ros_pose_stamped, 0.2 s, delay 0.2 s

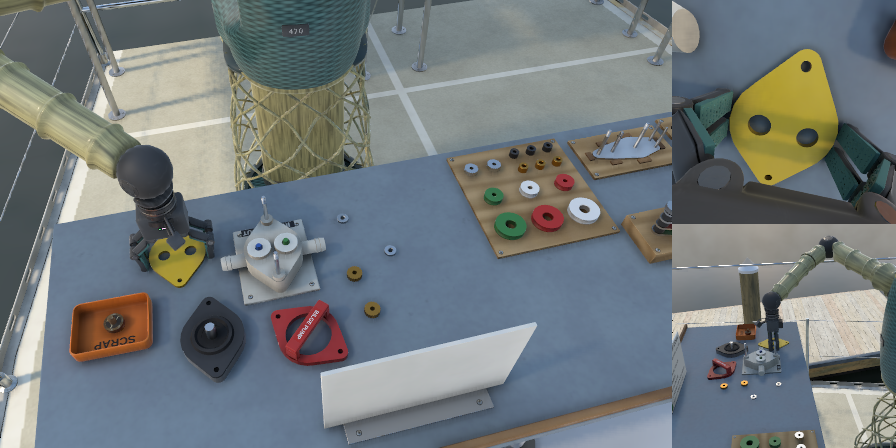R 658 -264 1, 0 0 -100, 14 -99 0, 112. Base. Camera 1305 -17 879, -62 6 -78, 10 100 0
pose: {position: {x: 0.6575, y: -0.2641, z: 0.0006}, orientation: {x: -0.997, y: -0.072, z: -0.001, w: 0.000}}
gripper: {position: 0.1116}
base: {forward: 0.0000, left: 0.0000, turn_left: 0.000}

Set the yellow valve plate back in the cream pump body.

pose: {position: {x: 0.6577, y: -0.2639, z: 0.0035}, orientation: {x: -0.997, y: -0.072, z: -0.001, w: 0.001}}
gripper: {position: 0.0961}
